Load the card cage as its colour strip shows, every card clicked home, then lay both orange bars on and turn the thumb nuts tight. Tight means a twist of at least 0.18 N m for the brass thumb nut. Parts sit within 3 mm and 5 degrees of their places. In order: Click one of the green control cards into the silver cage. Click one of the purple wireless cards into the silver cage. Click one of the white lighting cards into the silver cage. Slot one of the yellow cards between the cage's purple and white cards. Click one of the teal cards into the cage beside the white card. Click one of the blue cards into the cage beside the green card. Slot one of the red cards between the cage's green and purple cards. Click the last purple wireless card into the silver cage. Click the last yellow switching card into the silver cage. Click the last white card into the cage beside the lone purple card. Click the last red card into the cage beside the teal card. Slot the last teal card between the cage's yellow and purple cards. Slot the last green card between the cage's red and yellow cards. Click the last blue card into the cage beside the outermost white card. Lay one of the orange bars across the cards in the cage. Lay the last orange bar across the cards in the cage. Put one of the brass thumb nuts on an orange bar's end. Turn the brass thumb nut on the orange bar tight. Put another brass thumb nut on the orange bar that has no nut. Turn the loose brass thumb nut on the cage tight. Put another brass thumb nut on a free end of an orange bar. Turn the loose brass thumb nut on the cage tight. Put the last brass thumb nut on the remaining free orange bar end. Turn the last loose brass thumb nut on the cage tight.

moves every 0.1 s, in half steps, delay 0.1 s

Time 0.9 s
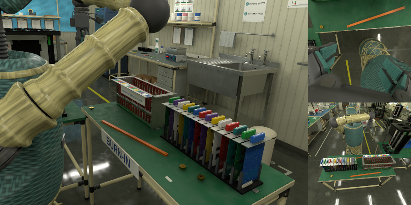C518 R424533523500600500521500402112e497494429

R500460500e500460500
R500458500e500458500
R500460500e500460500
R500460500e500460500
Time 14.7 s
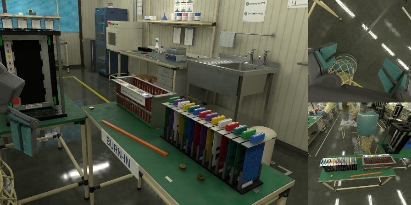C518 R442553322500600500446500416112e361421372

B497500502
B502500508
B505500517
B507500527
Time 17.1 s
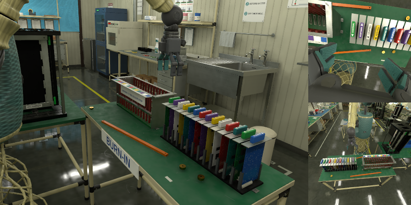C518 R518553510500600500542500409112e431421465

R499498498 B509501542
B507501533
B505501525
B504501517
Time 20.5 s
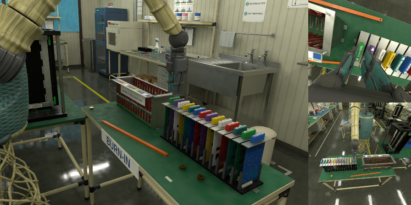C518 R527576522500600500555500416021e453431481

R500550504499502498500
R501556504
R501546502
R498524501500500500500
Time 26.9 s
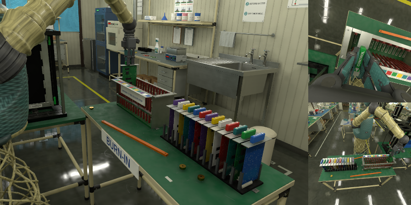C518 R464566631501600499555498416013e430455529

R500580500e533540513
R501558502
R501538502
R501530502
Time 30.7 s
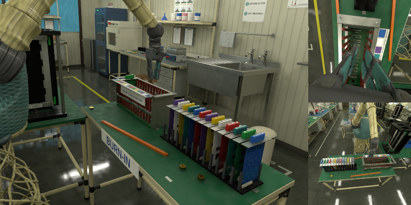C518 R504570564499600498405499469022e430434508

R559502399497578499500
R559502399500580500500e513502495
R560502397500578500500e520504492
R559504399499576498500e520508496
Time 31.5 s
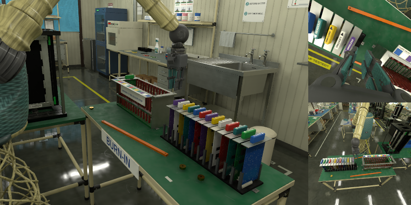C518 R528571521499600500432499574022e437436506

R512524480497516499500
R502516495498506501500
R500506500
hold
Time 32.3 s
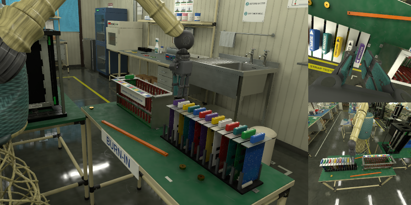C518 R532577515499600499445500584022e441440507

R498546501
R500552500
R500542500
R498522501
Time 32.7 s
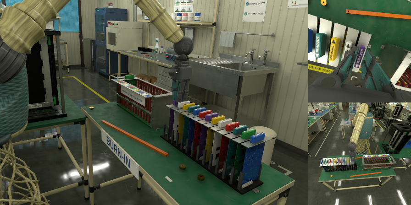C518 R532584515499600499445500584022e445443508

R497506499501502497478
hold
R498498501500500500500
hold
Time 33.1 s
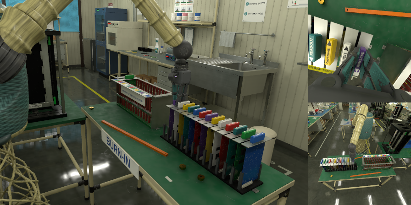C518 R532587515500600499446500584013e446444508

R500498500
R500488500
R500474500
R497456499
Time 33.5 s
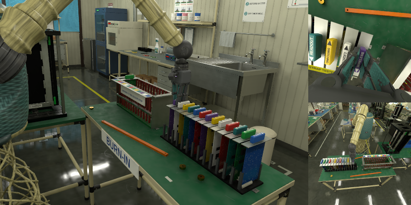C518 R532586515499600499446500584012e446444509

R497442499
R498430501
R498424501
R500406500e458464482
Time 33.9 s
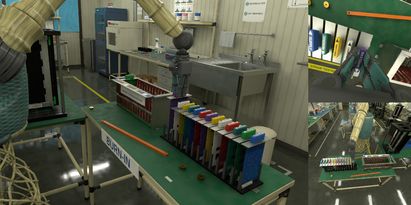C518 R532575515500600499446500584013e440439507

R500390500e453460480
R497380503498496501500e450460481
R491384510498490501500
R479396534500472500500
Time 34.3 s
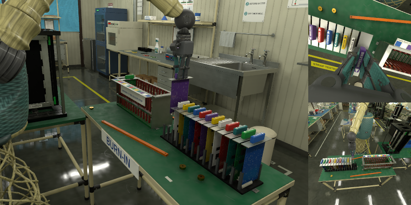C518 R532553515499600499445501583012e430431503

R465414559500450500500
R455440576497434499500
R450462586498424501500
R448482592499422503500
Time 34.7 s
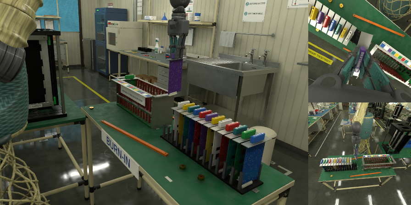C518 R527535524500600498425501566012e420424499

R448492592501422502500
R448498592500420500500e501490480
R445498590500420500500e508492482
R445498590501422502500e510496487
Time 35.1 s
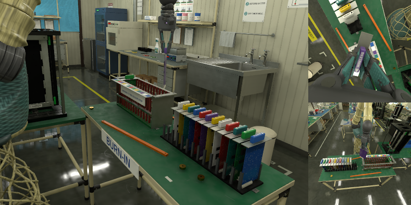C518 R516532544500600497401501513012e417422497

R447498590501422502500
R448500592501420502500
R448498592501422502500
R447500590501424502500
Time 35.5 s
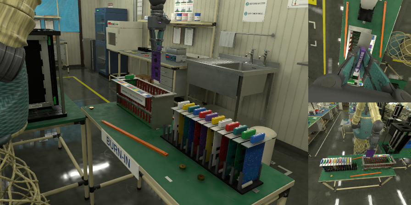C518 R503532566501600497414499448012e419422496

R445500590501422502500
R448500592501420502500
R448498592501420502500
R447500590501422502500
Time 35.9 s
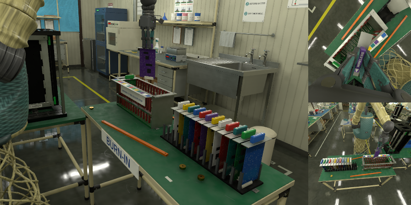C518 R493532583501600498451498413012e424425499

R447500590501422502500e532528522
R448500587501424502500e534532525
R451500584501426502500e527536530
R458506573501436502500e521536531
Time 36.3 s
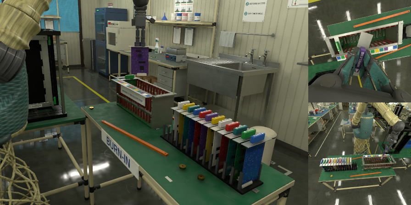C518 R481532605501600498515498401012e430431504

R465510559503448501500e517532528
R478514537503468501500e512522519
R488516520500484500500e508516514
R494512507500492500500
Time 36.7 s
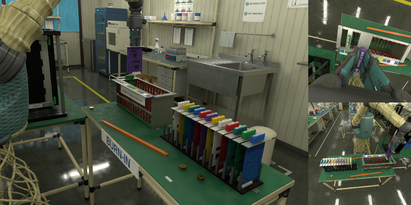C518 R473534618500600498551499414012e434438510

R497506503
hold
hold
hold
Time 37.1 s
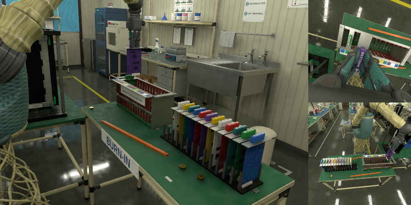C518 R473536619500600498554499416012e435440511

R502522499
R502544499
R502554499
R500546500
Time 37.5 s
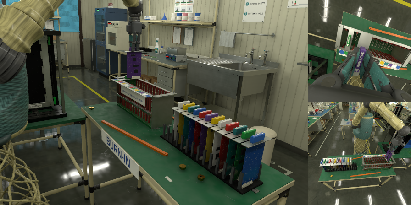C518 R473542619500600498554499416012e435441513

R500534500
R500524500
R500514500
R500506500
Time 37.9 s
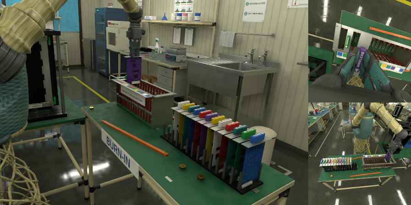C518 R473549619500600498554499416012e436443515

hold
hold
R500528500
R500560500
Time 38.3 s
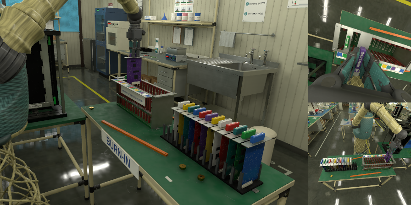C518 R473549619500600498554499416012e436444515

R501588502
R501598502
R498604501e517542528
R500596500
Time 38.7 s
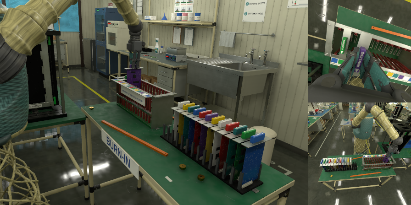C518 R473569619500600498554499416013e439450520

R500580500
R500556500
R500538500
R501530502
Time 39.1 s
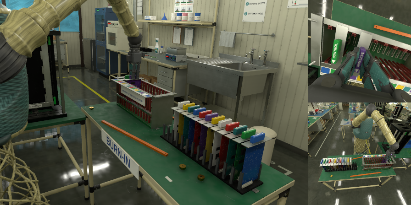C518 R473584619500600498554499416013e441457524

R501530502
R501532502
hold
hold
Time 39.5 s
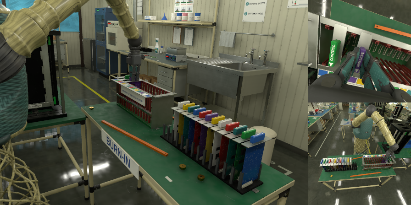C518 R473586619500600498554499416012e442460526

R501502504500500500500
hold
hold
hold
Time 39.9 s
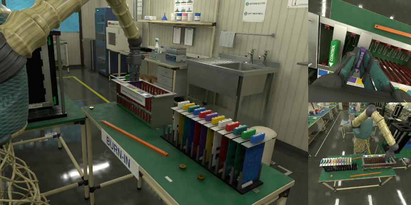C518 R473586619500600498554499416012e442459526

hold
R501502502
R500500500
R499500498
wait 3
R500500500500500500510
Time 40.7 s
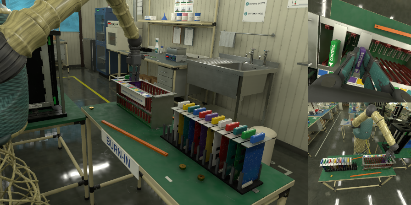C518 R473586619500600498554499416012e442459525

R500500500500500500505
hold
hold
hold
R499484498
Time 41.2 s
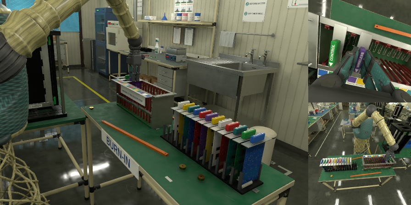C518 R473586618500600498554499416018e442459525

R499462498
R502440495
R506428487
R522438459
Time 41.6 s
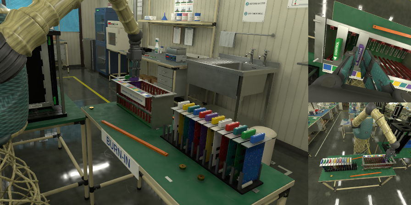C518 R473579618500600498554499416018e441455523

R542458427500500500504
R558480402
R567494387e546462421
R570500382
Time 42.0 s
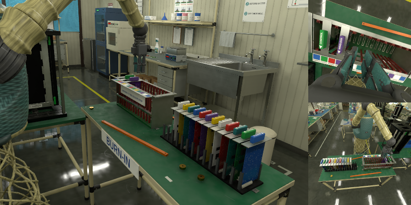C518 R483569601500600499554499416022e444445511

R570502382
R568502383
R567500381
R569500380e540482415
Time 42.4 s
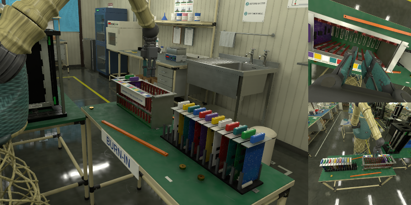C518 R498570575499600499555500416022e453438493

R570500382e539488414
R570502382e534490418
R568502383e530490417
R568500383e530494417
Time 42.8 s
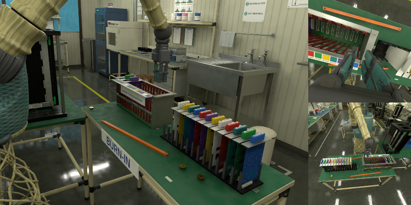C518 R511570553499600499554500416022e462435474

R569500380e529498415
R568500385e525500417
R568504385e524504420
R558510397e522508431
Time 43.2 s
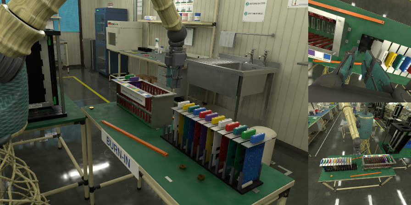C518 R527571524499600499555500416022e468435456

R548518414e522512446
R533522446499500498500
R518522474
R507518491
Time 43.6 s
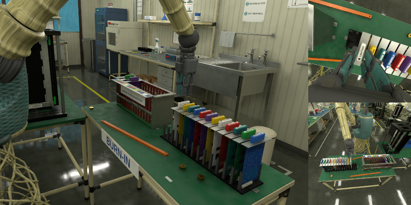C518 R536575508499600500555500416022e473437443

R501510497
hold
hold
hold
R500524504
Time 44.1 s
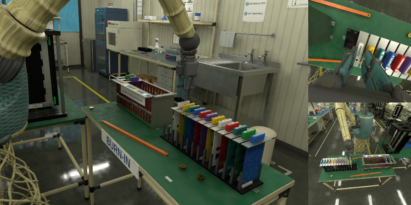C518 R537577507499600499555499416022e474438443

R498548505
R500554504
R501540502
R498520501
